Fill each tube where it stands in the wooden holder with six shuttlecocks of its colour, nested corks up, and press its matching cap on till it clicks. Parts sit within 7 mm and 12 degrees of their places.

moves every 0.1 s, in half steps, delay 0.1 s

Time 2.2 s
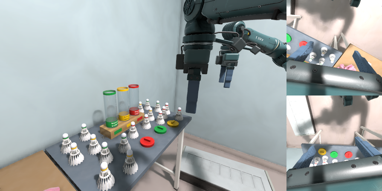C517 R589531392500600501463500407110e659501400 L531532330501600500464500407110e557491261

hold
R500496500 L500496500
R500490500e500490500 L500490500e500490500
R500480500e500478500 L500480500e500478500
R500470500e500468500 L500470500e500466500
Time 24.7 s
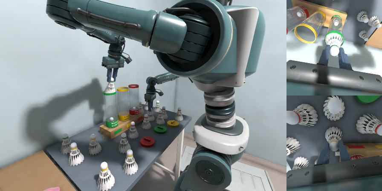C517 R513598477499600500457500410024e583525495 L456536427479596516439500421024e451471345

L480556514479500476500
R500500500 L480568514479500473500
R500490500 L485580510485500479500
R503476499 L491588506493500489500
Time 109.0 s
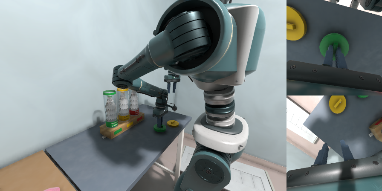C517 R552567485500600501405500468034e625500497 L526607434500600500438500422009e476521387

R501518482498526499500 L462408498500498500500
R501518482500528500500 L457406497
R500520481500528500500 L454406498
R499520483500528500500 L449408499
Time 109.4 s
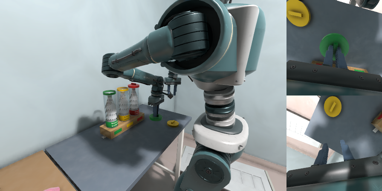C517 R552571481500600500401500488034e624502497 L519588434500600500439500421009e467509384

R499520483500526500500 L444412499
R500520481499526502500 L442416500
R500520481497528501500e491502504 L439418500
R502522480498528499500e486506503 L434420500
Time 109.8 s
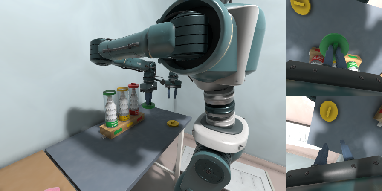C517 R552575477499600501400499509034e622505497 L507568434500600500438500421009e460496377

R500522481500528500500 L429424501
R501524479500526500500 L425428501
R501524479500526500500 L420434501500498500500
R499524478498528499500 L414442499
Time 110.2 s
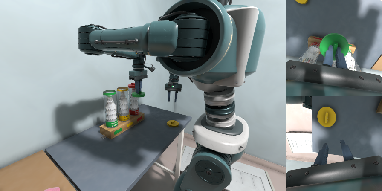C517 R552581473500600500405500530034e620507498 L491551434500600500438500421009e455488368

R499526478498528499500 L409450499
R500528477500528500500 L404462500
R500530477500528500500 L401472501
R499532474500526500500 L404488500
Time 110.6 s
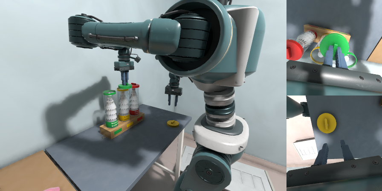C517 R552586468500600500413500549034e618511497 L471540434500600500439500421009e453483361

R500534472500526500500 L408500498
R500540465500518500500 L422510497
R499544462500508500500 L442516500
R499540467 L469522500
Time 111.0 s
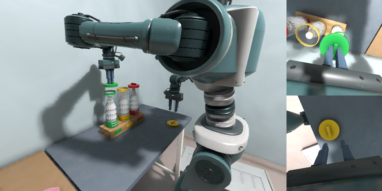C517 R552594462500600501423500564034e614517496 L452539434500600500439501421009e452484358

R499528474 L490522501
R500514484 L500514500500500500500
R500504496
hold
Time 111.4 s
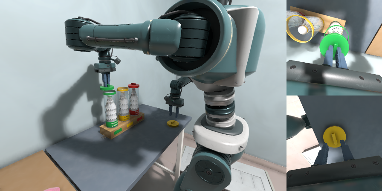C517 R552601456500600501424499565034e611523495 L447543434500600500439500421009e452486359

hold
L512502488
L522504478e494492482
L518508483
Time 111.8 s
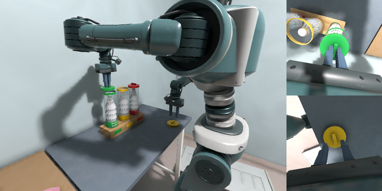C517 R552601456500600501424499565034e611523495 L449544432500600500439500421009e451486358

L510510492
L504510498
L500508500
L500508500
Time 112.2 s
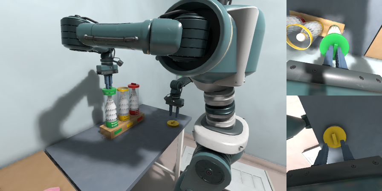C517 R552601456500600501424499565034e611522495 L451546431500600500439500421009e451486355

L500508500
L500506500
L500504500500500500510
L500504500500500500507
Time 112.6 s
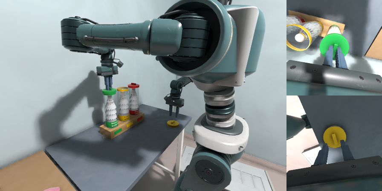C517 R552601456500600501424499565034e611522495 L451547431500600500439500421009e451487355

hold
hold
hold
L502502501
L502506501
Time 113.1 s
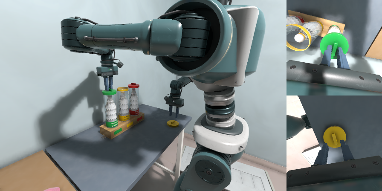C517 R552601456500600501424499565034e611522495 L451548431500600500439500421016e451487355

L500508500
L500508500
L500506500
L498506499
L498506499
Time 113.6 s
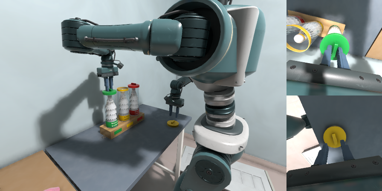C517 R552601456500600501424499565034e611522495 L452549431500600500439500421016e451488355

hold
hold
hold
L500514500
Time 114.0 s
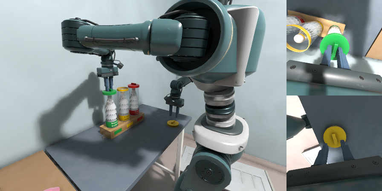C517 R552601456500600501424499565034e611522495 L451549431500600501439501421016e451488355

L500520500
L498526499
L498530499
L499534497
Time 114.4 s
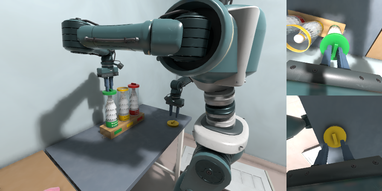C517 R552601456500600501424499565034e611522495 L451549431500600501439501421016e451488356

L499536497
hold
hold
L499528497
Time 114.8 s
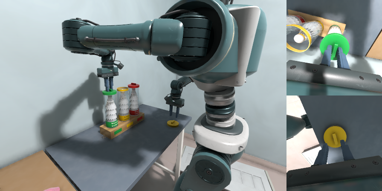C517 R552601456500600501424499565034e611522495 L452549431500600501439501421016e451488356

L499518497
L499512497
L498506499
L498504499
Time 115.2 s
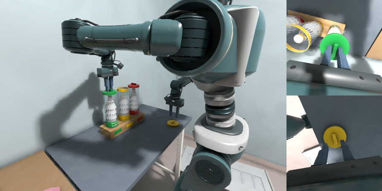C517 R552601456500600501424499565034e611523495 L452549431500600500439500421016e451488356

hold
hold
R499524502497496501500 L500496500500500500506
R500546504497492501500 L499486502500500500514
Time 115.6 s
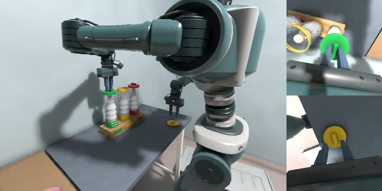C517 R552601456500600501423499564034e611523495 L451549431500600500439500421016e451488356

R501552503 L499470502
R500546500500498500473 L501462498500500500517
R499532497 L499472490
R498518499 L499490483
